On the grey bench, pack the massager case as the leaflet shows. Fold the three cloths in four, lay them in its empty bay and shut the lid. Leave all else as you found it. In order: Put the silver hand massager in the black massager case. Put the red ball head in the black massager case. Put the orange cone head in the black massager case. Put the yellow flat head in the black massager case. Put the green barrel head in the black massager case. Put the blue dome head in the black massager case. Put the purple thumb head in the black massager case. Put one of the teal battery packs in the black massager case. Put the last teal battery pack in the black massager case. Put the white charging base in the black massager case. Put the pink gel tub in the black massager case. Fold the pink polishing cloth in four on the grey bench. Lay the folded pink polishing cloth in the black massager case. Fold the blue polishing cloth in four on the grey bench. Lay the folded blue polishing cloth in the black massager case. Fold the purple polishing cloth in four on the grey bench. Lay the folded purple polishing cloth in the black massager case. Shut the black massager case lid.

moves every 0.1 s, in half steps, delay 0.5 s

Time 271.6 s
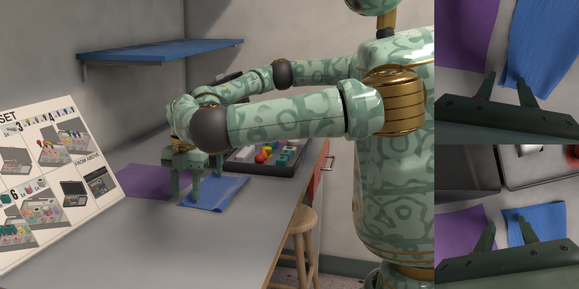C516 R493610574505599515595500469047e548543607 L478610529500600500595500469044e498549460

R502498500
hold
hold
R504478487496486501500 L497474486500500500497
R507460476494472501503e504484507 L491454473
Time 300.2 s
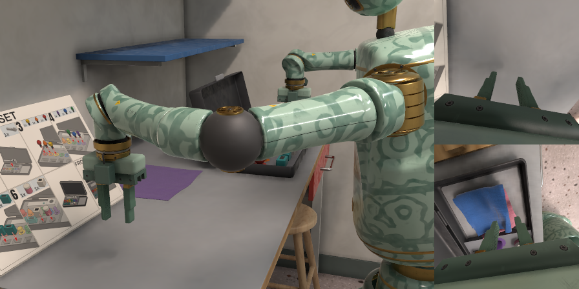C516 R566595658500600500595500469033e636536638 L451594461500600500595500469041e505542413

R470448443
R465454427502500500500
R464476424
R464488420502500500500
R463492416504500499500
R462494414
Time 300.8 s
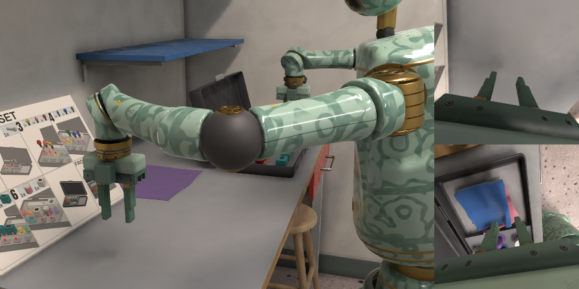C516 R563589652500600500595500469036e634536638 L451594461500600500595500469041e505542413

R460494412502500498503 L501500504
R458494411502500498500e426492507 L506500531502500500500
R458496411502500500500e421488502 L512500559
R458498414504500499500 L514500571502500500500
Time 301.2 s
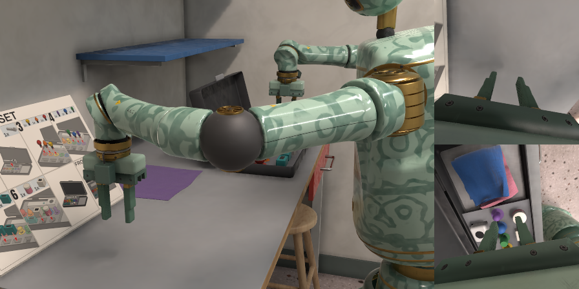C516 R555586634500600503595501469036e626535640 L451594461500600500595500469041e505542413

R459500416 L514500573504500499500
R455500415504500499500 L514502573504500499500
R453502416504500499500 L516502570504500499500
R446504413504500499500 L516504572504500499500
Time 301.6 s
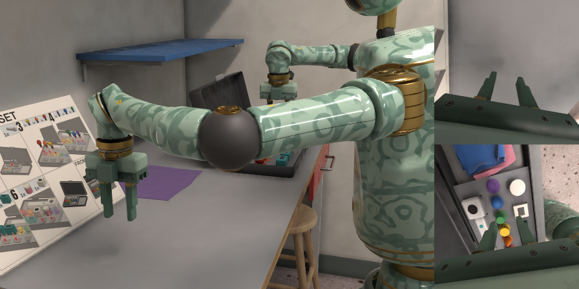C516 R545585614502600505595500468039e611534641 L452595467501600501595500469041e503542416

R442506416506500499500 L514504571504500499500
R441508418506498499500 L514506569504500499500
R438510423506498499500 L514506569504500499500
R436514435506500499500 L516506568504500499500
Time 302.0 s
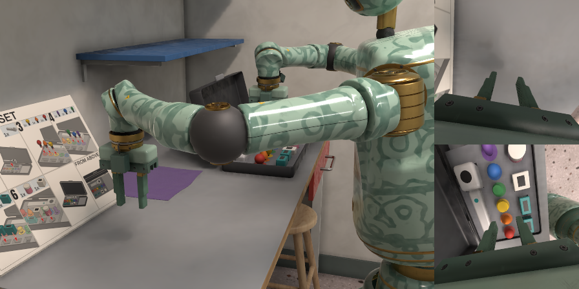C516 R535585596503600509595500468039e589534638 L455595483501600503595500469041e500542425

R434516446504500501500 L516506570504500501500
R434518464504500501500 L514508571504500501500
R431520479506500499500 L514508569504500499500
R419528492506500499500 L516512568
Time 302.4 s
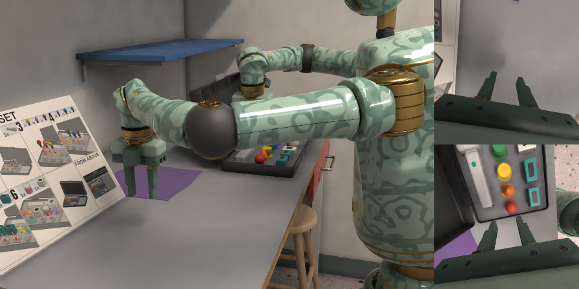C516 R522587578505599514595499469039e566534626 L458597499502600506595500469041e498543436

R409536504506500501500 L515516566504500499500
R409542516504498501500 L514522569
R415544525502498502500 L513524567
R426548539502500502500 L515526564504500501500
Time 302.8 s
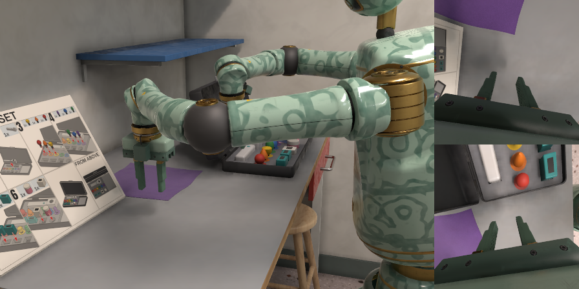C516 R508591569507598518595499468039e552534613 L461599514503600508595500469041e497545447

R438550545 L514526562
R464532532 L510516539
R489510515
hold
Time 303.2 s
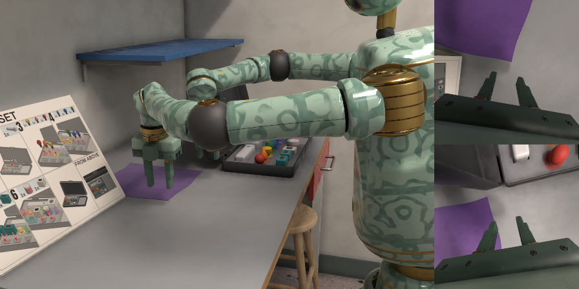C516 R488600571508597521595499469039e543538600 L464603529504599510595499469041e498548460

hold
hold
hold
R500498502
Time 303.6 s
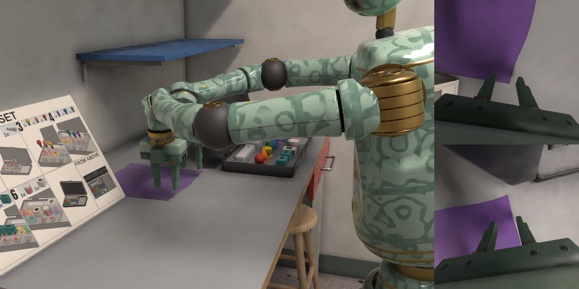C516 R480607576508597521595499468039e541542595 L467607538503599511595500469041e500550468

hold
R500500502 L500498500
hold
hold
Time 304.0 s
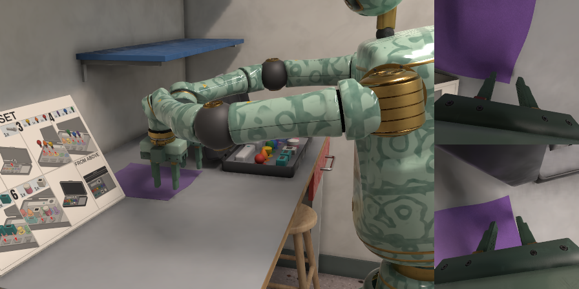C516 R480607577507597521595500468039e541542595 L466607538503599512595500469041e500550468

hold
R502512502 L498514500
R505526503e502524502 L496526501
R502528502 L498528500
R502520500 L500520500
R502514500 L502512500
R500508500500500500496 L502508500500500500494
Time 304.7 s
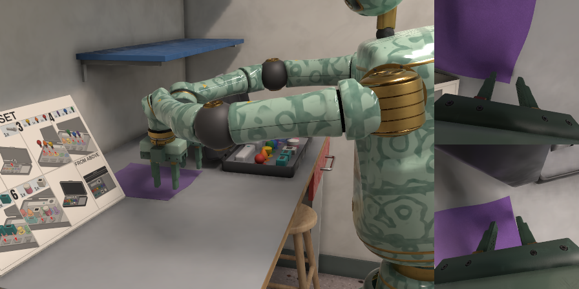C516 R480607577507597521595500469039e541543595 L466607538503599512595501469041e500550468

L500504502
R498502500500500500496 L498500502500500500496
R498502500 L496500501
R498502500500498500494 L496500501500500500494
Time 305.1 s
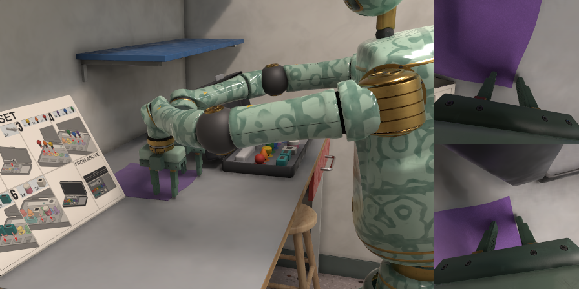C516 R480613577507597521595500468039e541547595 L466613538503599511595500469041e501553469

R496502501
R498502500500500500496 L498500500500500500497
R496502501 L496500501
R498502500500500500496 L496500501500500500495
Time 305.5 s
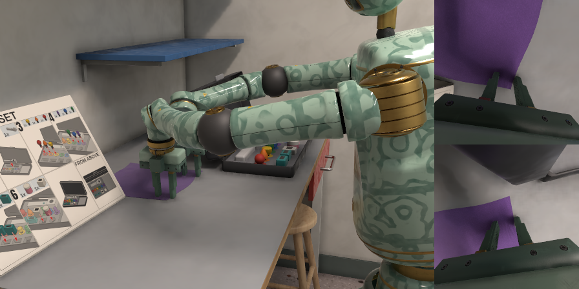C516 R480614577507597521595500468031e541547594 L465614538503599511595500469031e501553470

R496502503 L496500501
R498502502500500498495 L496500501500500500497
R496502503
R498502500500500500494 L496500503500500500493
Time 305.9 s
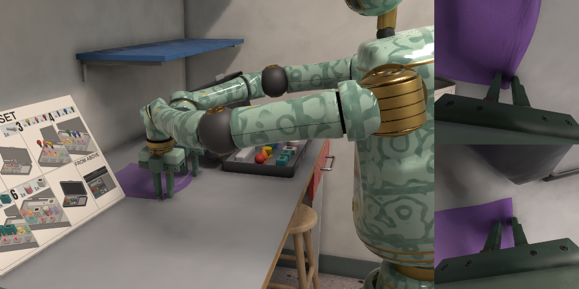C516 R479614578507597522595500468021e541547593 L465614538503599511595500469021e502553471

R494502501500500500494 L495500503500500500493
R494502501 L494500501
hold
R498502502 L498500500
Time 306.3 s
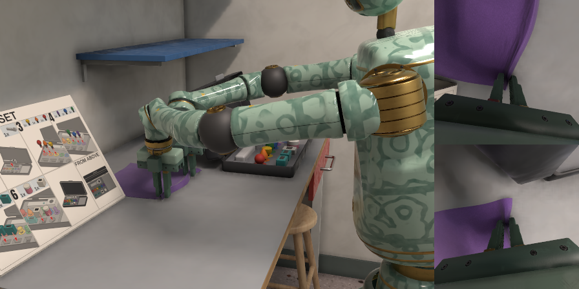C516 R478614578507597521595500468012e540547592 L464614538503599511595500469013e502553472

hold
hold
R500496500 L502496500
R504492499 L506492499
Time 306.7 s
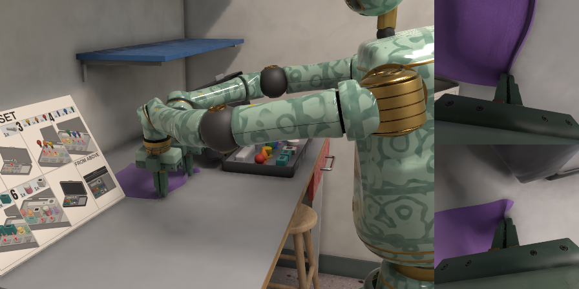C516 R477614578508597521595500468003e540547591 L463614539504599511595500469003e502553473

R517490493 L517490493
R531492484 L529492484
R540494478 L538496478
R542498477 L542498477e488498451
R544498477 L546498476
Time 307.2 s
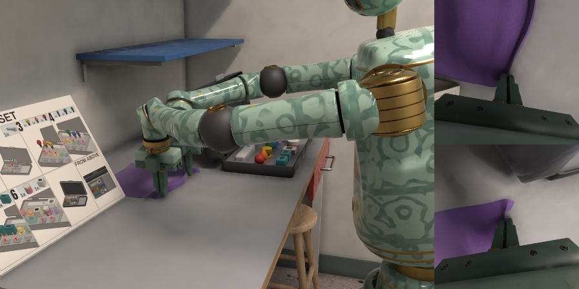C516 R477613578508597521595499468003e540546592 L463613539504599511595500469003e502553473

R546498476 L546498476
R546498475 L546500475
R544500475 L544500475
R542500477 L544500477
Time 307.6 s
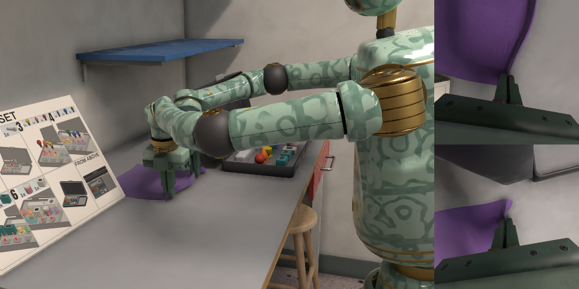C516 R485612574507597522595500469003e543545598 L470612535503599511595501469003e499553463

R544500475 L544500477
R544500475e508510511 L544500475
R544500475 L544498475
R544498475 L544498477
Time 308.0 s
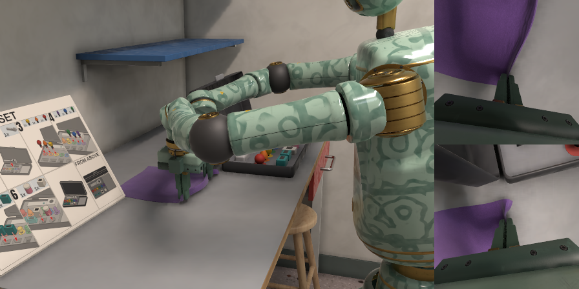C516 R495612569507597522595500468003e545545603 L480612529503599512595501469003e498553453

R544498477 L542500477
R544500477 L542500477
R544500477 L544500477
R544500475 L546498476
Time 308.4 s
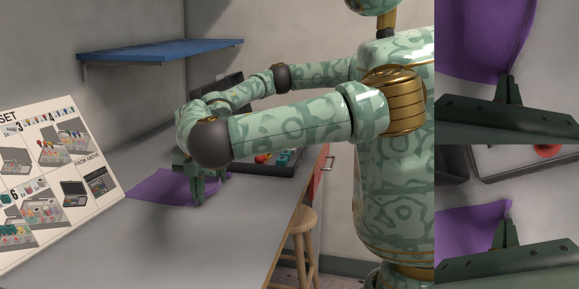C516 R504612564507597522595500469003e547547606 L490612524503599511595501469003e498553446

R544500475 L546498476
R544498477 L545500479
R545498479 L545500479
R545500481 L545498481
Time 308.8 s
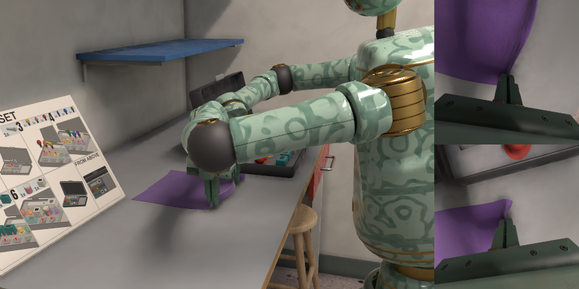C516 R513612559507597522595500468003e548548607 L499612519503599511595501469003e498552440

R545500481e504516501 L545498481
R546500483 L546500483
R547500482 L546500485
R547500482 L548500484
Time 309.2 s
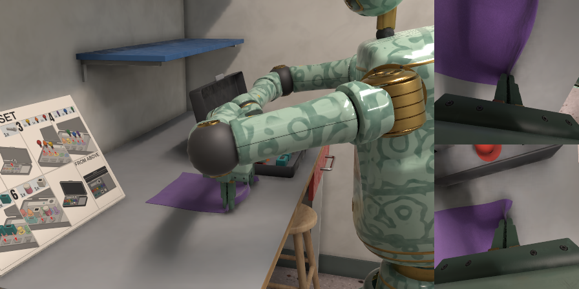C516 R523612554507597522595500468003e549549607 L509612514503599511595501469003e499552436

R544500483 L544500485502500500500
R527500491 L527500491
R510500498 L509500496
hold
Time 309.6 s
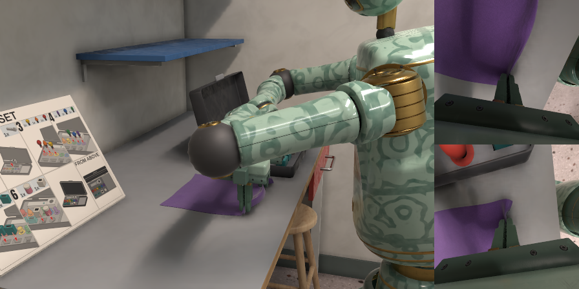C516 R533612550507597522595500468003e549551607 L519612510503599511595500469003e499552434

hold
hold
hold
R502500498
